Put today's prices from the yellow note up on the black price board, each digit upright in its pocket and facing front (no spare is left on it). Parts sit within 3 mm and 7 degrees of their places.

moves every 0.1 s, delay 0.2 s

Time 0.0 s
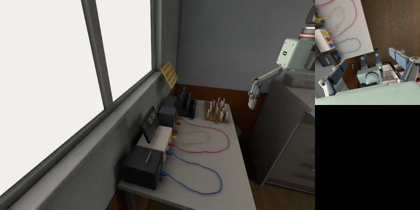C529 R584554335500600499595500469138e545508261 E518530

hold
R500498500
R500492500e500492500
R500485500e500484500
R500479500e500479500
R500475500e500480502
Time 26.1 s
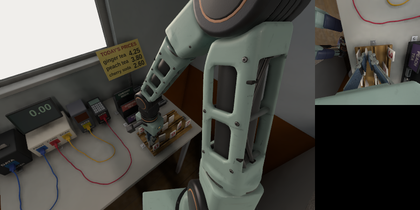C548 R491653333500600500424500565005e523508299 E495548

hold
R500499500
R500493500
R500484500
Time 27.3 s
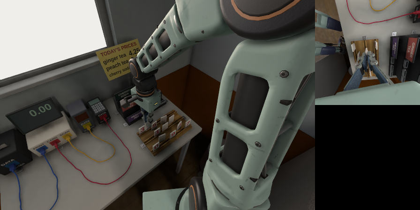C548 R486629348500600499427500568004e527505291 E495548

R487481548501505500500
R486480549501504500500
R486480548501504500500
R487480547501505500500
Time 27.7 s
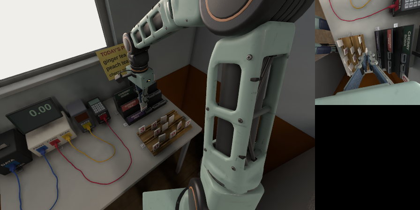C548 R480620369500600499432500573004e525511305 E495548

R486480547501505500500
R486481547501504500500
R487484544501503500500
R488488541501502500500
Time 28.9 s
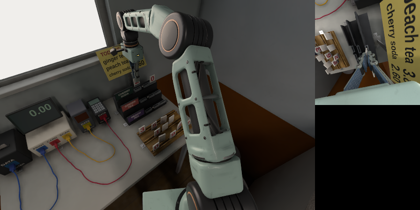C548 R470621406500600500438500579004e514535332 E495548

hold
R499502500
R499506500
R500509500500501500500
R500509500
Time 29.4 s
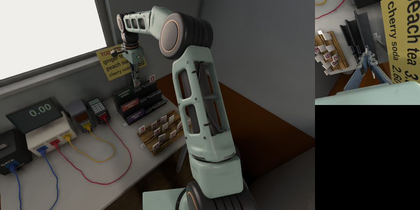C548 R470622406500600500438500579004e514536332 E495548

R500509500
R500509500
R500507500
R500505500
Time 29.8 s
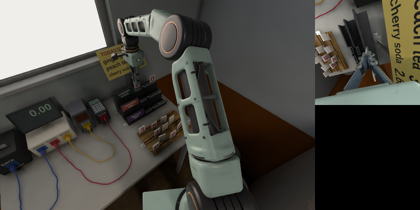C548 R469627406500600500439500579004e514537333 E495548

hold
hold
hold
R500500500500500500510
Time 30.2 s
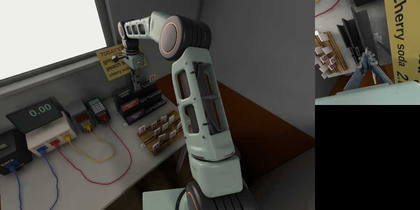C548 R470629406500600500439500579004e514537333 E495548

hold
hold
hold
R500496500
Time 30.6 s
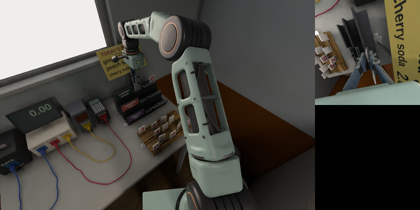C548 R470629406500600500439500579016e514537333 E495548

R500489500
R502482498
R505478493
R512484484
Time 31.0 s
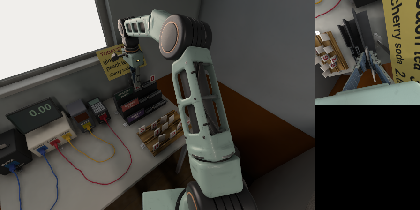C548 R470624405500600500439500579016e514536332 E495548

R520498473
R526509466
R529515462
R530517459
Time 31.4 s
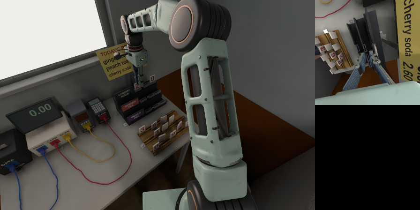C548 R478622395500600501439500579016e521525323 E495548

R531518458
R532518458
R531518460
R530518459
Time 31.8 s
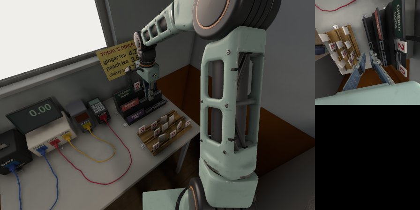C548 R491630377500600501439499579016e528514311 E495548

R530517459
R527517463
R522518471
R514517481499500500500
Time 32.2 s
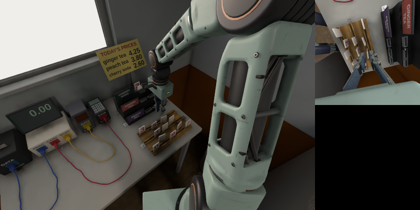C548 R504638360500600501439499579016e532508300 E495548

R506514492
R502510498
hold
hold
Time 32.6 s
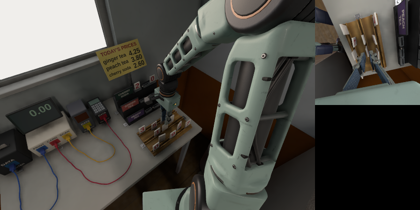C548 R508644355500600500439500579016e533509300 E495548

hold
R500505501
R500510501
R500516501
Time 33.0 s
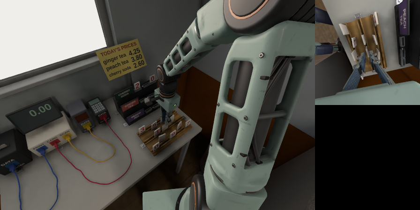C548 R508645355500600500439500579016e533509302 E495548

R500519500
R500516500
R501509500500500500484
R500504500
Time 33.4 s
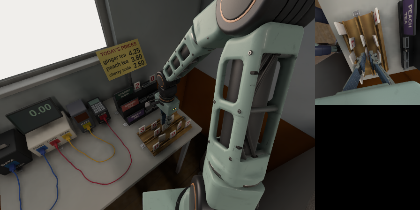C548 R508652355500600500439500579016e533512307 E495548

hold
hold
hold
hold
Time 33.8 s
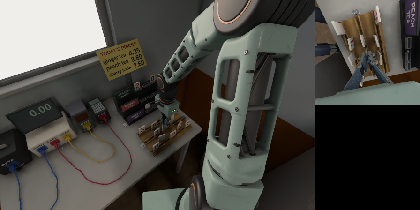C548 R508653355500600500439500579005e533513308 E495548

R500499500
R500493500
R500485500
R500472501
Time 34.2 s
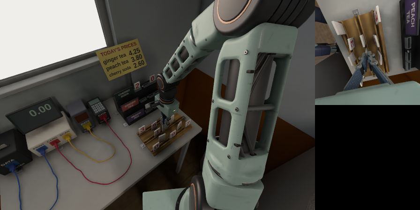C548 R508652355500600500439500579004e533512307 E495548

R499462504500501500500
R494464512500506500500
R491471521500514500500
R489482525499527500500
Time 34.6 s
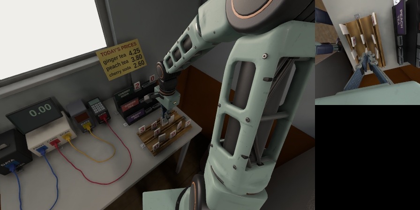C548 R507638358500600501442499581004e533507298 E495548

R488489526500538500500
R488492526500543500500
R489493524501542500500
R490493523501543501500
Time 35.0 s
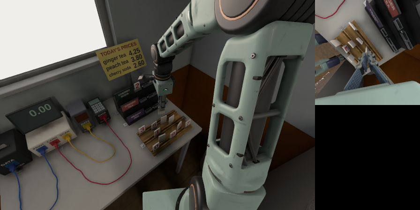C548 R502631369500600499490501600004e529510303 E495548

R490493523501544501500
R490493524501544500500
R489493524500543500500
R489493523500543501500
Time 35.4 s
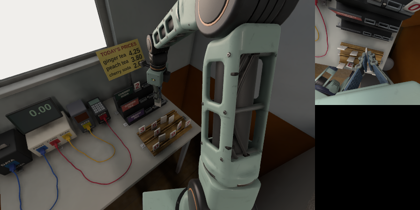C548 R497628379500600500554500584004e524513308 E495548

R490493524501544500500
R490493524501544500500
R489493524501544500500
R489493524500543501500
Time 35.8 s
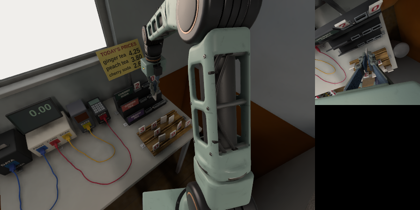C548 R493625389500600500594500534004e518517314 E495548

R489493524500544501500
R490493523501543500500
R490492524501543500500
R488492526501543500500
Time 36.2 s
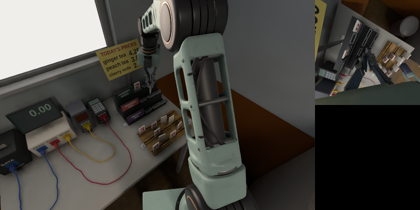C548 R488622400500600500595500469004e511524319 E495548

R488493527500539500500
R488496526500527500500
R490501522501512501500
R494506514501505501500
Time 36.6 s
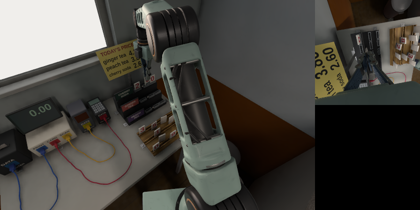C548 R483619411500600499565499424004e505534328 E495548

R498509506
R500506502501500500500
hold
hold
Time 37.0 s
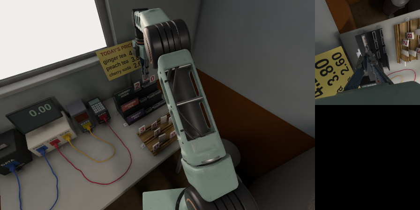C548 R481622415500600500561500421004e504538331 E495548

hold
R500503499
R501506497
R500509498
R500510500
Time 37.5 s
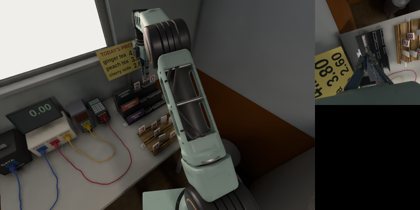C548 R481623415500600500561500421004e504538330 E495548

R500511500
R500509500
R500507499
R500505499
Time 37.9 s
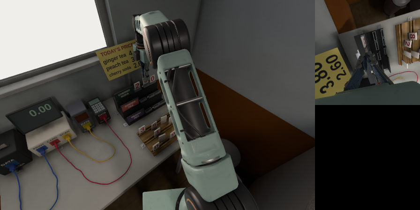C548 R481627415500600501561501421004e503538331 E495548

R500503499
hold
hold
R500501499499500500510
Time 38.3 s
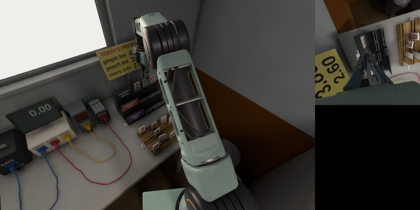C548 R481629415500600501562501421004e503539331 E495548

hold
hold
hold
R501496501
R501489501
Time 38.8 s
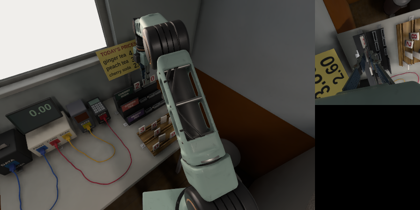C548 R481629414500600500562500421016e503539331 E495548

R502482498
R505477493
R512482485500499500500
R519495475500498500500
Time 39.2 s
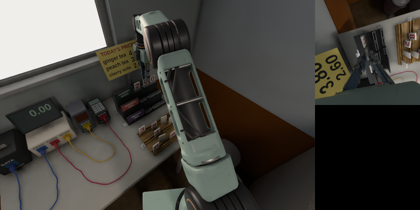C548 R482623414500600500562500421016e504536329 E495548

R525507467500496500500
R529512463499494500500
R531514460499494499500
R531515460499494499500
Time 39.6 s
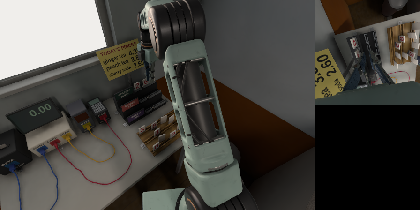C548 R491622402500600501565501424016e510523318 E495548

R531515460499493500500
R531516460499493500500
R531516459500494500500
R531515459500494499500
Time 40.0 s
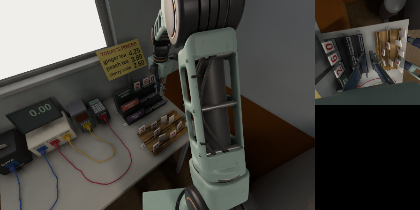C548 R505629385499600500573501431016e516513307 E495548

R531515460499494499500
R530515461499494500500
R526515466499496500500
R521516473499498499500
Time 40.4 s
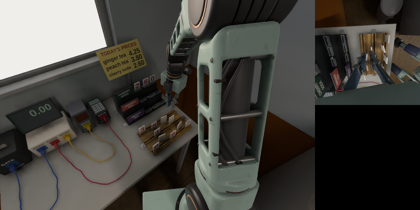C548 R517635369500600501578501437016e521509300 E495548

R513516483499499499500
R506513492
R502509497
hold
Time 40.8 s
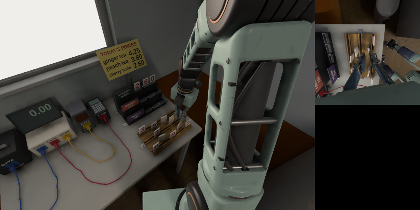C548 R526642356500600500581500441016e525507297 E495548

hold
hold
R501505500
R501510500
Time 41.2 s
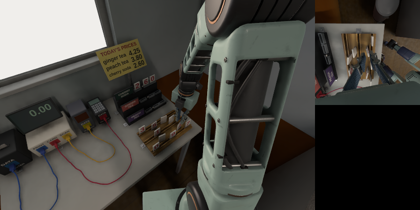C548 R526644356500600500581500441016e525508298 E495548

R501516500
R500519500
R500516499
R500510499
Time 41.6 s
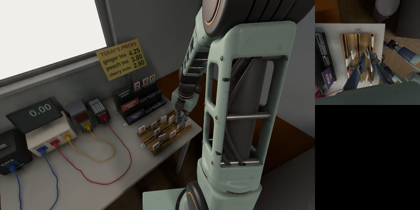C548 R527649356500600500581500441016e524510303 E495548

R500504500
hold
hold
R500500500500500500484
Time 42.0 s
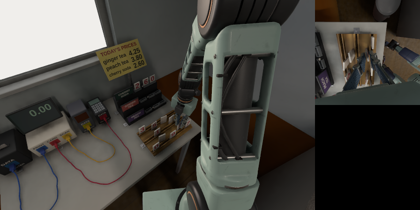C548 R527653356500600500581500441016e524511305 E495548

hold
hold
hold
hold
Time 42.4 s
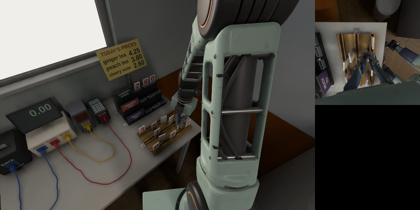C548 R527653356500600500581500441005e524511305 E495548

hold
R500496500
R500489500
R499477500
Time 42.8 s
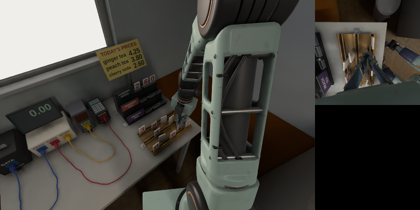C548 R527653356500600500581500441004e524511305 E495548

R498465501
R493462506
R484468514500501500500
R473477522499504500500
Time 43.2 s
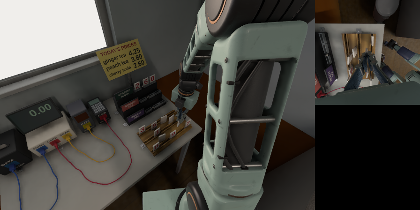C548 R525639357500600500581500441004e524506295 E495548

R464483529499506500500
R460487533500508500500
R459488533501508501500
R459488533501508501500
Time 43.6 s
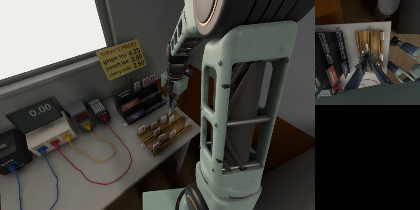C548 R511630369501600499575499434004e519508299 E495548

R459487534501509501500
R459488534501508500500
R460488532501507500500
R463493529500506501500
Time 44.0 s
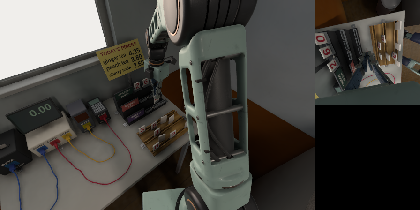C548 R493625384501600500566499425004e511515308 E495548

R469501525500504501500
R477513520
R486523512
R494525505
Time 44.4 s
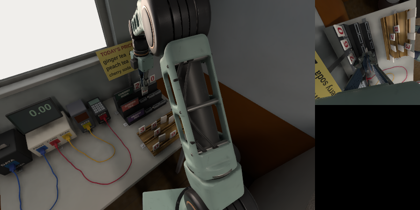C548 R479625395500600499561499421004e504524317 E495548

R498519502
R500511500501500500500
hold
hold
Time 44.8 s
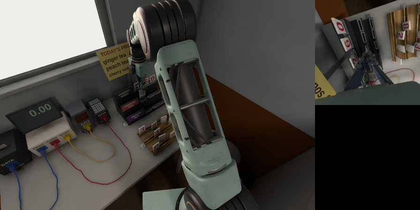C548 R477634396500600500561500421004e502527320 E495548

hold
hold
R500503500
R500506500
R500509500
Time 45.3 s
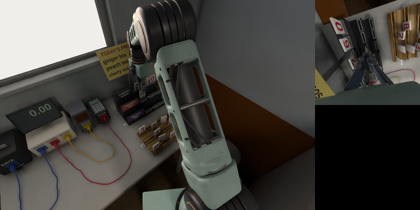C548 R478634396500600500561500421004e502527320 E495548

R500510500
R500511500
R499510500
R500507500
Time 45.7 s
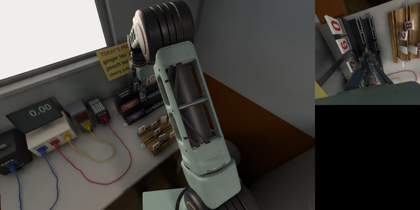C548 R477638396500600500561500421004e502528321 E495548

R500505500
hold
hold
R500502500500500500510
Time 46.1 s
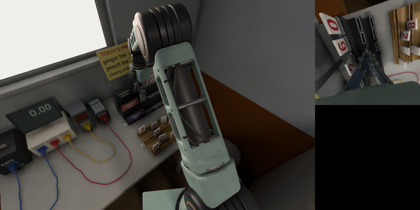C548 R477641396500600500561500421004e501529322 E495548

hold
hold
hold
R500498500
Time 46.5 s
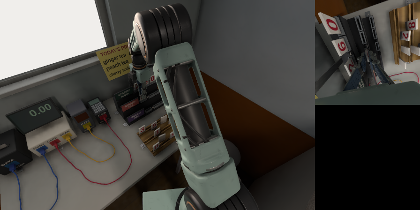C548 R477641396500600500561500421016e501529322 E495548

R500492500
R501485499
R504479496
R509478490500501500500
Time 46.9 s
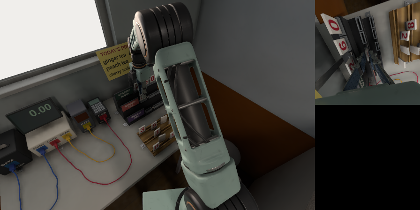C548 R478638396500600500561500421016e502528321 E495548

R519487481500503500500
R528499472500504500500
R533508467499505500500
R535511464499506500500
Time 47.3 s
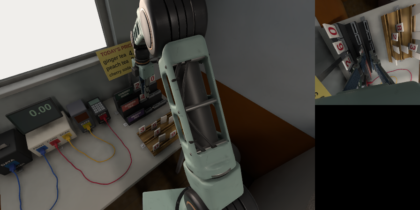C548 R485632388500600501558501419016e506520313 E495548

R537512463500506500500
R534512465500506500500
R528514471
R521515479499502499500
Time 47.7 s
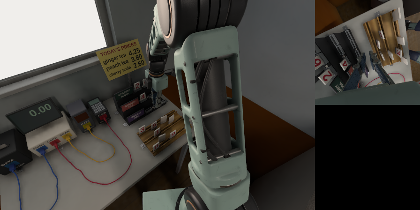C548 R500637373499600501551501414016e513512304 E495548

R512514488
R505511495
R501507499
hold
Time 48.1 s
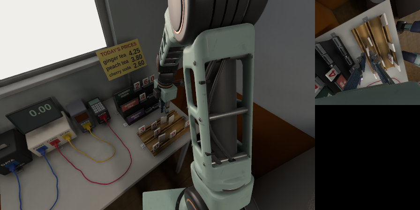C548 R507643366500600500550500413016e514511303 E495548

hold
hold
R500505500500501500500
R500510499
R500516499500501500500
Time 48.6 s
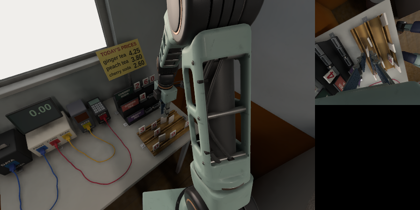C548 R507644366500600500549500413016e514512304 E495548

R500519500
R500516500
R500509500500500500484
R500504500
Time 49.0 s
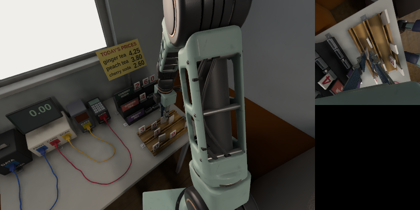C548 R507651366500600500548500412016e513515309 E495548

hold
hold
R500500500
hold
